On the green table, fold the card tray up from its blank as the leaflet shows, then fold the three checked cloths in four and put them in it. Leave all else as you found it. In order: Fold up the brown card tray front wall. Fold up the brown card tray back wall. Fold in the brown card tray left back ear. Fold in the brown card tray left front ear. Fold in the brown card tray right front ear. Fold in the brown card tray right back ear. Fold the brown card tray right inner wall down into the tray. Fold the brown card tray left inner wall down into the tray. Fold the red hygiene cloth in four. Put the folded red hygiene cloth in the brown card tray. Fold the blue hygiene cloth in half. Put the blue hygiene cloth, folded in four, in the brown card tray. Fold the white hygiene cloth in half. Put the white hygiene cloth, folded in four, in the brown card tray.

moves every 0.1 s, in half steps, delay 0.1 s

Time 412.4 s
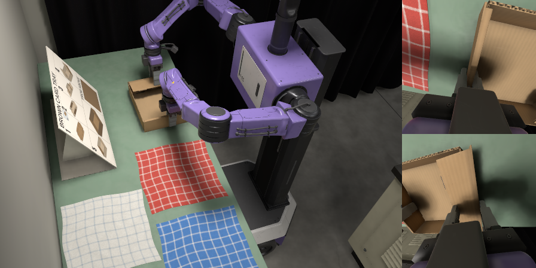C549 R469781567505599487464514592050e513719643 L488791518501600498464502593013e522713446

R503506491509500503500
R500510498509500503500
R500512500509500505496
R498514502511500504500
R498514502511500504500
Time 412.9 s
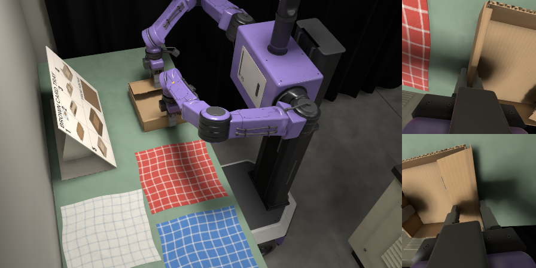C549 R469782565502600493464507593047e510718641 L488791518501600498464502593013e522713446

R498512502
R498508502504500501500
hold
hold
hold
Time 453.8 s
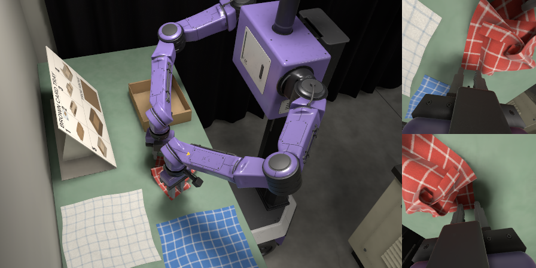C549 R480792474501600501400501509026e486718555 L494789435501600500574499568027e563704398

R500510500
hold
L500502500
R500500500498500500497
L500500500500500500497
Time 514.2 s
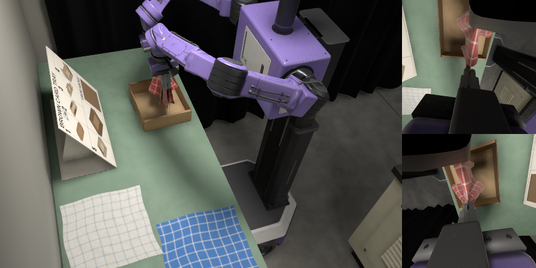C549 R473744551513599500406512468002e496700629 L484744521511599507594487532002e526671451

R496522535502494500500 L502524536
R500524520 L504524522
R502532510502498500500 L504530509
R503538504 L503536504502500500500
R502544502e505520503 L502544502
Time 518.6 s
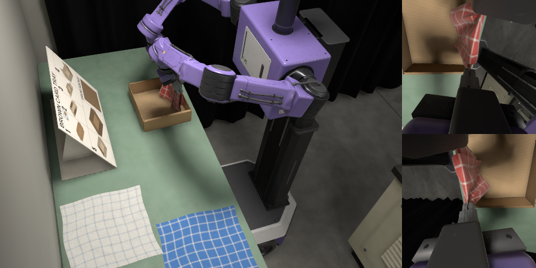C549 R483762563530595508411530465002e503705635 L495761533528595515589469534002e522682457

R517516507 L517516505e498510498
R505520503 L504520499
R489522498 L491522494
R476518492502500498500 L478518488500502498500
R468514489502500498500 L469512487499500496500
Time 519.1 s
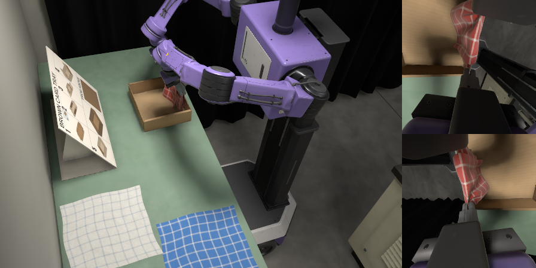C549 R485765564530595508412531465002e504706636 L497765533528595515589469535002e521684457

R463508488501500496500 L465508486501500494500
R461506487501500496500 L463506484
R461508487502500498500e474516470 L462508482501500496500
R461512487e477516472 L462512482
R461518487 L462518482
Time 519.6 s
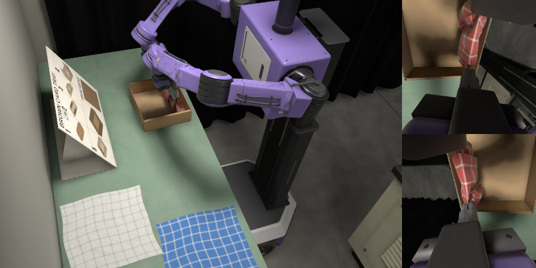C549 R478767561533594509413534465002e499707631 L490767531531594515588466534002e520688458

R461520487 L465522484
R463524488 L465524484
R465526488 L465526486
R466528490 L467528486
R468528489501500504500 L467528486498500502500
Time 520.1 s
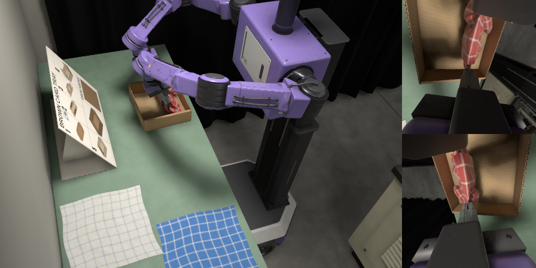C549 R470772558533594509413534466002e494710625 L482772528532594516587465534002e519694461

R468528489499500506500 L469528487497500507500
R470530491499500508500 L471528487497500509500
R472530491497500509500 L474528488495502509500
R474528492498500511500 L474528488495502509500e499520506
R476528492496500511500 L476528488496500511500
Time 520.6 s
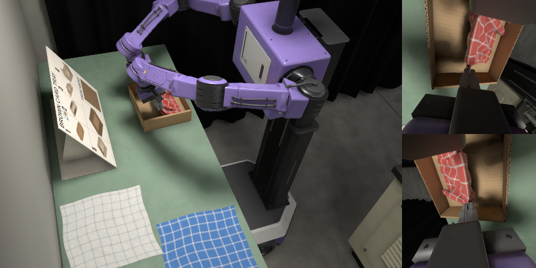C549 R464778556530595508411531465002e492713621 L476778525528595515588468534002e519698464

R477528494496500511500e504520497 L478528488496500511500
R479526494496500511500 L480526489496500511500
R481524493496500511500 L482526491494500511500
R481524495496500513500 L482524491494500511500
R483522495496500513500 L482522491494500513500
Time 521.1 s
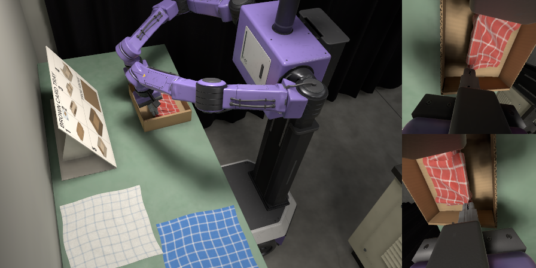C549 R459784554523597505409524465002e492716620 L471784523521597512590476535002e519701465

R483522495496500513500 L484522493496500513500
R485522495496500513500 L486520492496500513500
R485522497496500513500 L486520492494500511500
R487520496496500513500 L487518494494500511500
L491514495
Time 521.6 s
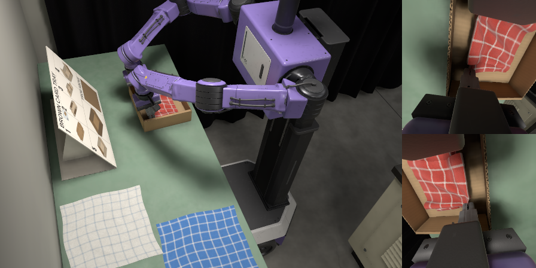C549 R456789553515599502408514464002e493718620 L468788522513599509592485536002e519702466

hold
hold
R498500500
hold
hold
hold
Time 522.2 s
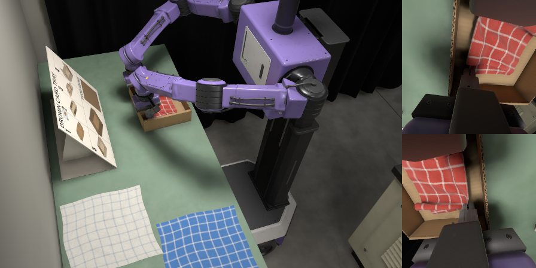C549 R454790552511599501407511464002e493719621 L467790522510599507593489536002e519702467

hold
hold
R500500502500500502512 L500498498500502502512
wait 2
L500500500
hold
R500492498 L500492500
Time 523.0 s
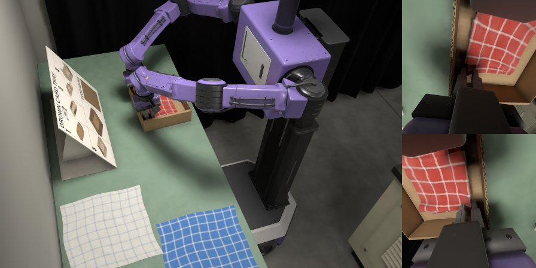C549 R454790552510599501407510464014e494719621 L466790521509599507593489535014e519702466

R500480500 L500480500
R504466501 L504466501
R509456503 L509458503
R509464503e501490506 L509462503
R506478501e503498506
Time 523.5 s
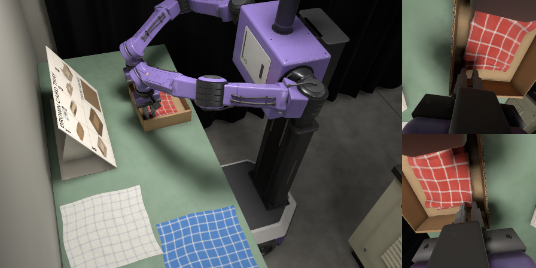C549 R455784553510599501407510464014e494717622 L467784522509599507593489535014e519698465

hold
hold
L500500500
hold
R504484497 L506482497498500500500
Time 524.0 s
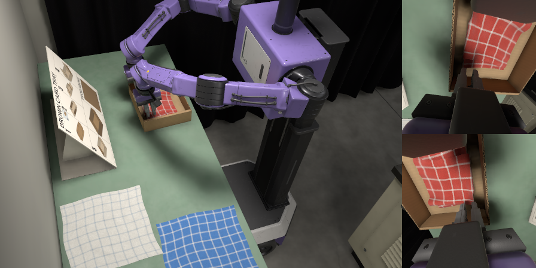C549 R456783553510599501407510464014e494716623 L467783522509599507593489535014e519696464

R508464497501500504500 L509458494496500503500e505468481
R509448492501502506500 L512444490495502505500
R512446490499502506500 L516444485495502507500
R514458485499504506500 L515460481495504507500
R513474483499504504504 L512478474497506505503
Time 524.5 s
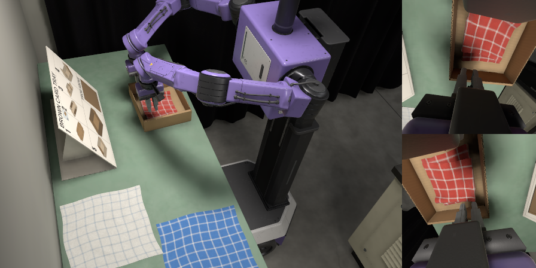C549 R457775551507600500407507465014e494713624 L470774520505600504594493535014e520690461

R514488477501506504500 L508494466498506502500
R517496469500508502500 L509500458498506500500
R521498458500510502500 L511500445498508500500
R525500447500510502505e480510469 L513500435498510500505e512490443
R527498436500510502500e477512459 L515500422500510502500e516492430
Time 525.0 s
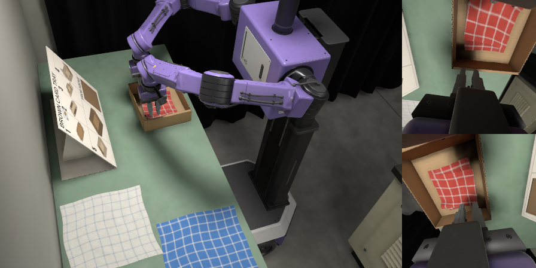C549 R461772545505600500405505470023e493712622 L472772511504600502595496530022e522684454

R530500426500512502503e473512452 L515502410500510502503e521492425
R534500417500512502500e469508442 L516502398498510502500e528488420
R537500408500512502504e468506433 L519502387498510500503e534490417
R539498402501512504500e468506422 L519502379498510500500e541494411
R541500397499514504503e469504416 L520500373498510500500e547496410
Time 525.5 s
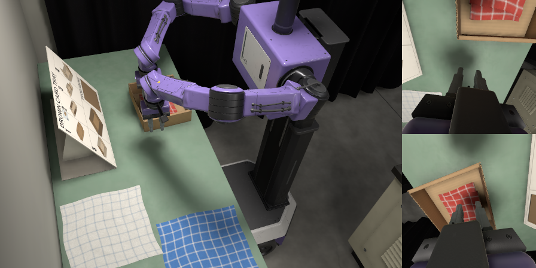C549 R468772528503600500402503479030e487714611 L476773490502600501597498523028e527682437

R542500395499514504500e472504412 L521502368498512502500e555498411
R540498395498514502500e478502408 L521502366498512502506e562500414
R541500399500512502500e482500408 L521504368498512502500e563504420
R540500406500512502500e488500409 L520504373498512500500e562508428
R539504410498512502500e495500412 L519504379498512500500e562512436
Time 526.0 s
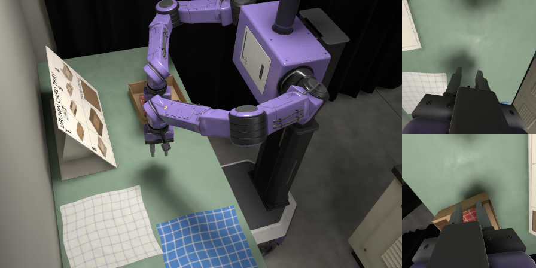C549 R477772506501600501401501489033e481715591 L480773462500600501599500514034e539682418

R537506412498512500500e499504415 L518506385498512500500e559514445
R536508414498512500500e503504416 L519508389498512500500e556516451
R536512416498510500500e508506417 L520510393498512500500e555518456
R534514419498510500500e512506421 L516512398498512500500
R533516421498510500500e517508422 L517516402500510500500
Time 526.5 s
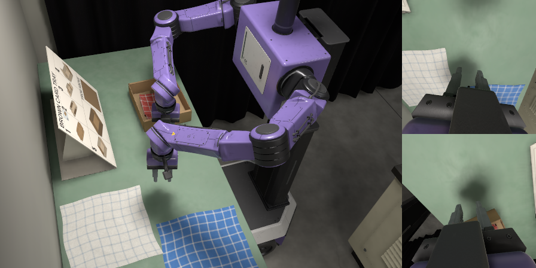C549 R485774487500600500400500497033e481715572 L484775437500600500600500505034e553685405

R531516425500510500500e520508429 L516516408500510498500
R530518430500508500500e523508433 L515516412500510498500
R529518434498508500500e525510433 L514516416498510500500
R526518439498508500500e526510441 L512516421498508500500
R522518443498508500500e527510444 L513516425498508500500
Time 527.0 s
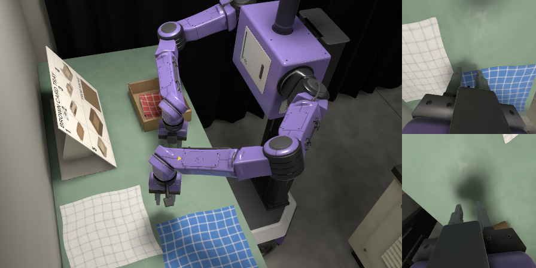C549 R492778471501600501400501504033e486717556 L488778417500600500600500497034e562689400

R521518446498506500500e527508448 L512516431500508500500
R521518448498506500500e529508448 L511516435500508500500
R522516449500506500500e532506450 L511514437500508500500
R520514452500506500500e532506454 L510514439
R519514456500506500500e533506456 L510514441500506500500
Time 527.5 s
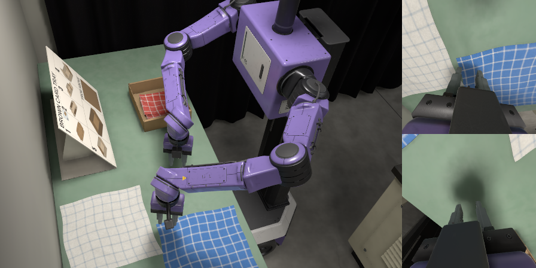C549 R497782459501600501400501510033e492718544 L490782402500600500600500491034e567693397

R514510467 L506510456
hold
R503502493
R500500500498500500500
hold
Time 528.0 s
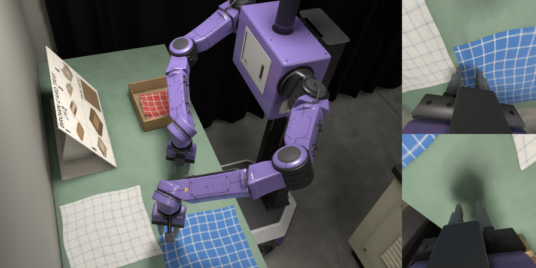C549 R499783454501600501401501512033e497719537 L492783395500600500599500489034e568694396

hold
hold
B500500505
B500500517
B500500534
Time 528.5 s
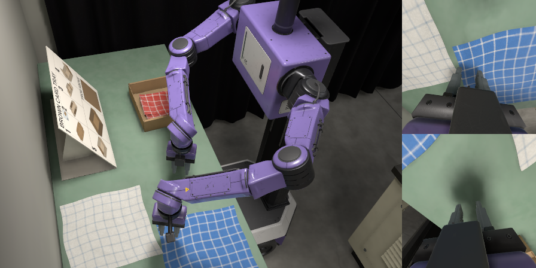C549 R500783453501600500401501511033e497719537 L493783394500600500599500490034e569694396

R504500497 L504500497 B500500549
L505500495 B500500560
R504500497 L506500497 B500500567
B500500571
B500500571
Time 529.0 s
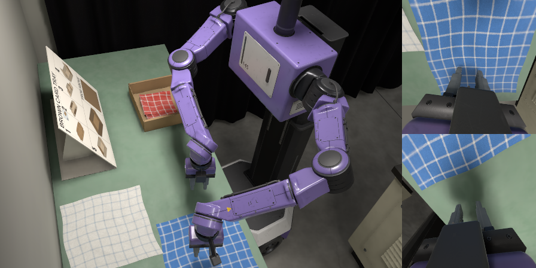C549 R517784436501600500400501491033e497719520 L522783377500600500600500510034e593694395

B500500568
B500500561
B500500550
B500500536
B500500520
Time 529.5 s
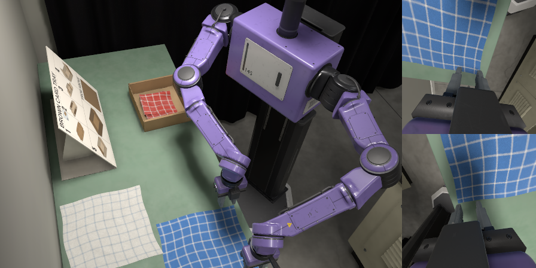C549 R540784423500600500405501469033e502719499 L558783367500600500595500532034e625694400

L496500503
R496500503 L494500501
hold
hold
hold
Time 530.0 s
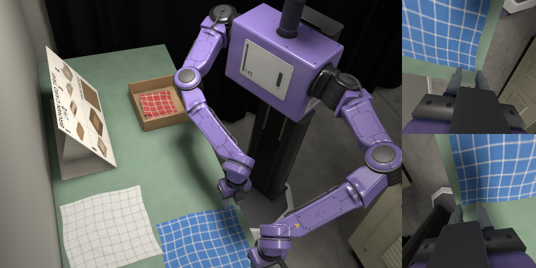C549 R541784422501600500406501467033e502719496 L560783366500600500594500534034e629694401

hold
R500512500 L498512498
R500524502 L495524497
R500540502 L495538495500502500500
R500546500500502502500 L495544493
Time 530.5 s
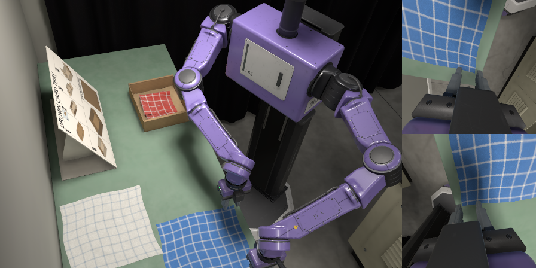C549 R541786423501600500406501467033e503720496 L560786366500600500594500534034e628695401

R500546500 L497544496
R500538500e511520504 L498538498
R500524502 L500524500
hold
hold
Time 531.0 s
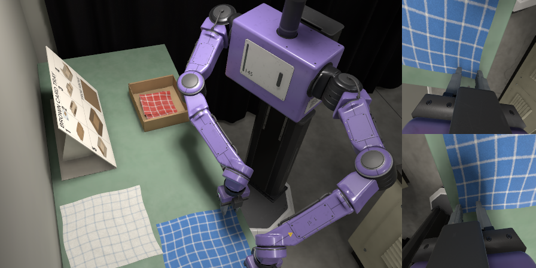C549 R541794422500600501405500468033e505724496 L559794365500600500594500533034e624698400

hold
R500502500 L500502500
R500504500 L500504500
R500504500500500500493 L500506500500500500490
R500506500 L500506500500500500490
L500506500500500500503
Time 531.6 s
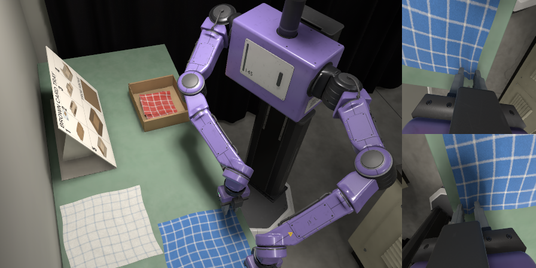C549 R542794423500600500405500467026e505724496 L559794365500600500594500533025e624699400

hold
R500506500500500500494 L500508500500500500492
hold
hold
hold
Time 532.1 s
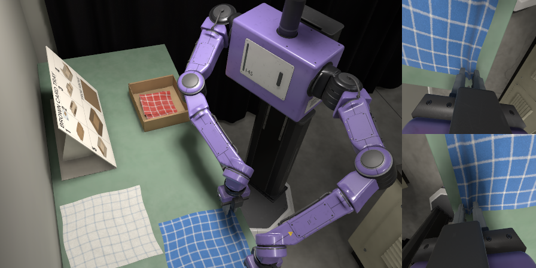C549 R542794423500600500405500467020e505724496 L559794365500600499594500533020e624699400

R498508498500500500494 L502508500502500500495
hold
R498506498500500500495 L500508500500500500494
hold
R498506498502500500495 L500508500500500500495
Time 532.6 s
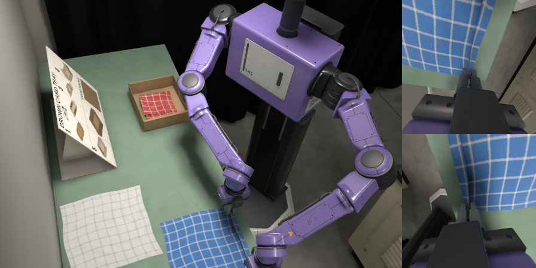C549 R542794423500600500405500467009e505724496 L559794365500600500594501533008e624699400

hold
R498508500
hold
hold
R498506498500500500500
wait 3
R498508500
hold
hold
R498506498
hold
hold
R498508500
hold
hold
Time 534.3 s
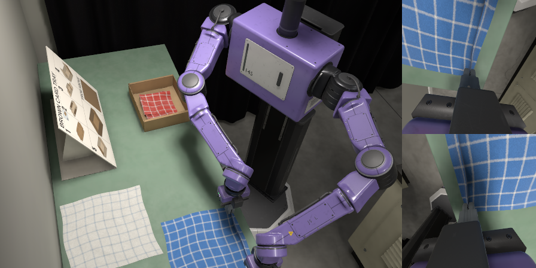C549 R542794423500600500405500467003e505724496 L559794365499600499594501533002e624699400

R498506500 L502510498
hold
L502508500
R498508498
hold
hold
hold
R498506498
L500510498
hold
R498508498
hold
L502508500
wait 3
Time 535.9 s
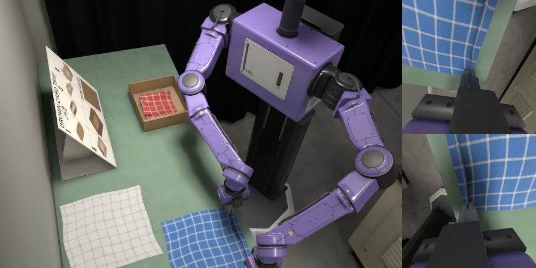C549 R542794423500600500406500467003e505724496 L559794365499600499594501533002e624699400

L502510498
R498506498
hold
hold
R498508498
L502508500
hold
hold
L500510498
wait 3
L502508500
hold
hold
L502510498
R498506500
hold
hold
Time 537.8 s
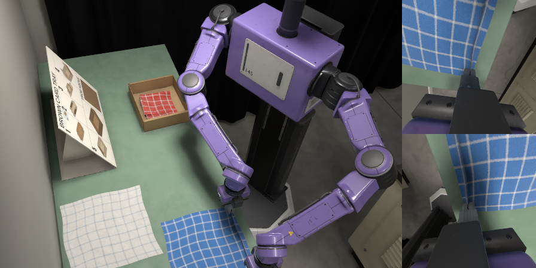C549 R542794423500600500405500467003e505724496 L559794365499600500594501533002e624699400

hold
R494494499500504500500 L496498499502504498500
R489480498502506500500 L492484499502508498500
R487466496502506500500 L488472500
R486460499 L486460500
R486456502 L489456504
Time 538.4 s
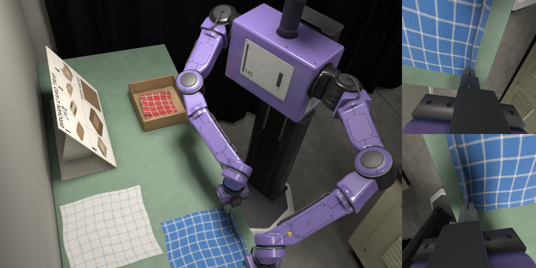C549 R540792422500600500405500470003e504722496 L558792365500600500595500530002e623698400

R484456503e482484503 L489454504
R486452502500498500500e482482503 L489454504
R486450502e482480503 L489452504500498498500
R489446504e480472503 L491446506
R489444508500498500500e480474503 L494442509500496500500
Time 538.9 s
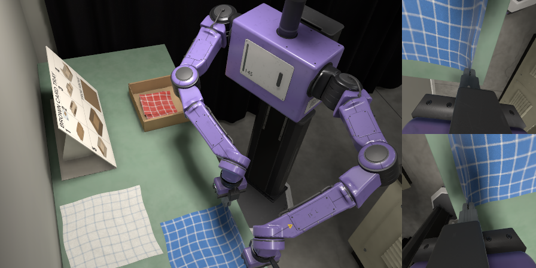C549 R537782422500600500405500470003e500717497 L556782366500600500595500530002e624693401

R492438510500496500500e480470503 L496436511
R490434510e479466506 L498434513502496500500
R488430510500494500500e479464506 L499430514502494500500
R486428513500494500500e477462508 L499428518502494498500
R485426517502492500500e477462510 L500426522500492500500
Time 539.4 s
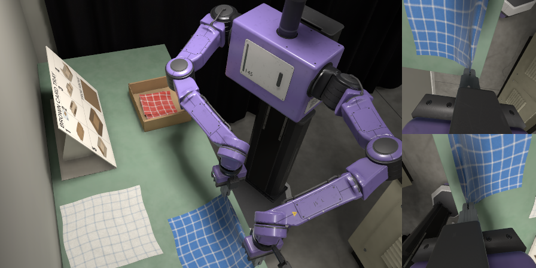C549 R535768424500600500405500467003e495710498 L555768368500600500595500533002e627688402

R483426519502492500500e479464510 L500426524500492500500
R481426522500490500500e476460512 L501428526500490500500
R481430522500490500500e476462514 L501430530502490498500
R480432526500488500500e475464519 L504432536502488498500e507482505
R481432530502486500500e475464519 L508432543502486498500e522476510
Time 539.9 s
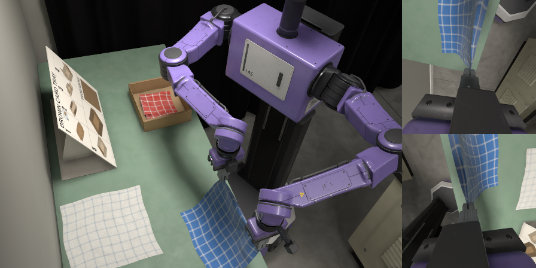C549 R531752428500600500408500461003e489702501 L555752373500600500592500539002e631682404

R482436536502484500500e474466523 L511436549500484500500
R485438539500484500500e474468523 L514438554500484500500
R485444541500484502500 L514446556502484500500
R483452542500484502500 L514452558502484500500
R483462540502484500500 L512462557502484500500
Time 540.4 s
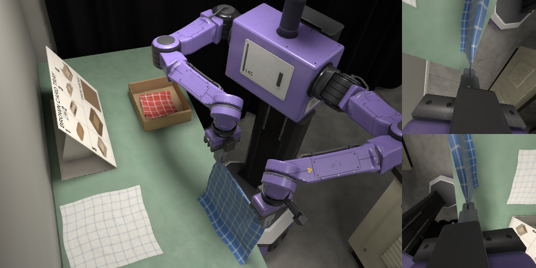C549 R527738436500600500413500451003e483695506 L557738384500600500587500549002e637677406

R484472537502484500500 L512470557500484500500
R486478537502484500500 L512478555500484498500
R486482535502484500500e480498524 L512482555502484498500
R488484535502486500500 L511484553502486500500
R488486535500488500500 L511486551502486500500
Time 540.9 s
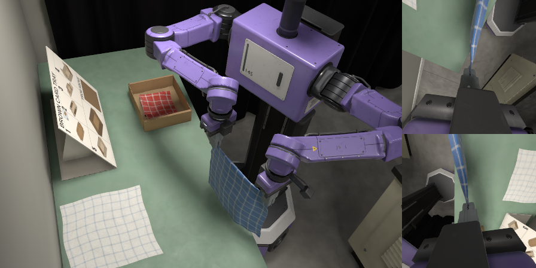C549 R524731444500600500419500441003e478691512 L560732396500600500581500559002e642674409

R489488532500488500500 L510488547500488500500
R489490530500488500500 L510492545500488500500
R491494530502488500500 L508492545500490500500
R493496528502488500500 L508494543502490500500
R493496528500490500500 L507496541502490498500
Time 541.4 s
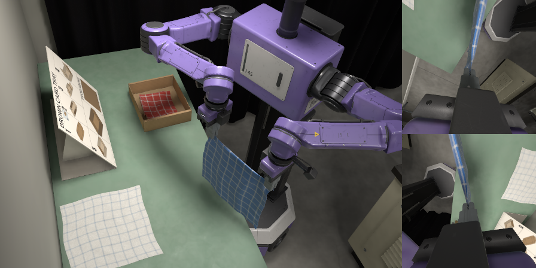C549 R522729451500600500425500434003e474691518 L562729406500600500575500566002e646673411

R492498524500490500500e489504516 L507498537502490500500
R495498517e492504512 L505500528
Re497504505 L503500516500496500500
L501500504
hold
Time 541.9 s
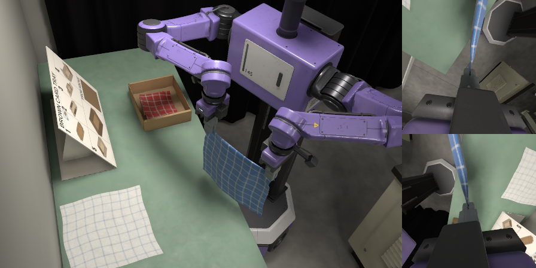C549 R520729455500600500429500429003e471691521 L563729413500600501571499571002e647672412

R500500500
hold
hold
hold
hold
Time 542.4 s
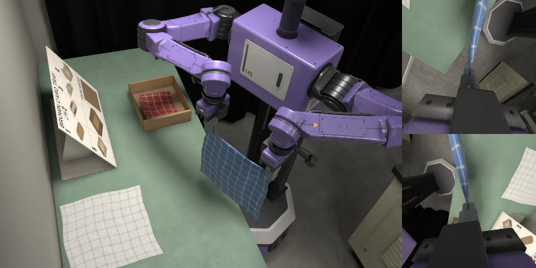C549 R520729455500600500429500429003e471691521 L563729413500600501571499571002e647671412

hold
B500500492
B500500478
R498500502 B500500461
B500500448
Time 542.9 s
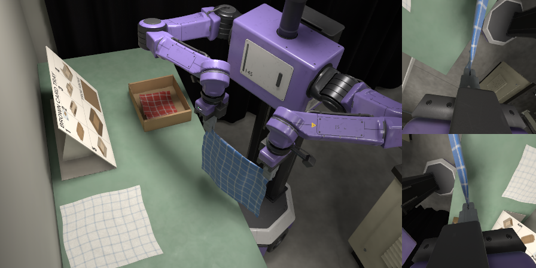C549 R519729457500600500428500431003e471691524 L560729414500600501572499569002e644672410

L494498503 B500500437
B500500431
R498500502 B500500428
B500500429
B500500433
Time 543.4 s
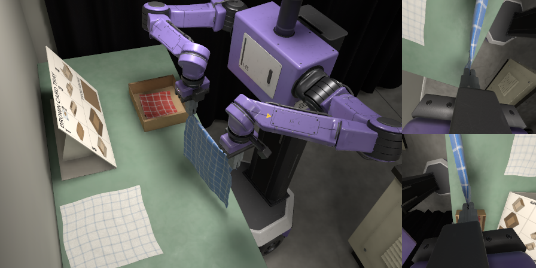C549 R504729475500600500414500449003e473691551 L534729424501600501586499551002e615671401

B500500442
R502498500 B500500454
B500500469
L504500497 B500500484
R503500495
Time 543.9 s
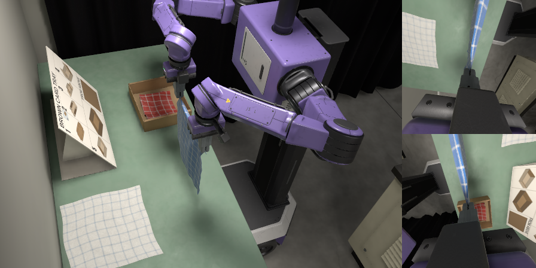C549 R495729493500600500406500467003e480691573 L514729436501600500594499533002e589671398

L504500497
hold
hold
hold
hold
